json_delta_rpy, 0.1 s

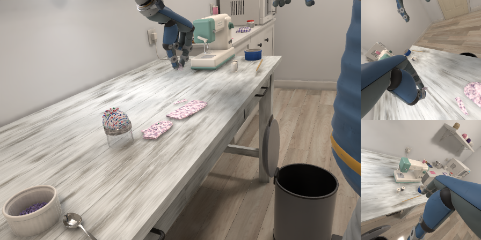R 793 -224 1051, 0 0 -100, 100 0 0, 154, tips 26 -17 196, 37 167 198, 7 168 200, -22 168 194. L 846 231 883, 13 6 -99, -39 92 0, 0, tips 28 -61 196, 30 -89 198, 11 -73 101, -19 -69 90. Camera -201 527 1113, 89 -24 -40, -30 -95 -10

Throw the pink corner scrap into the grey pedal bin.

{"left": {"position": {"x": -5.8, "y": -11.4, "z": 0.0}, "rotation": {"roll": -0.5, "pitch": -0.1, "yaw": 0.0}}}
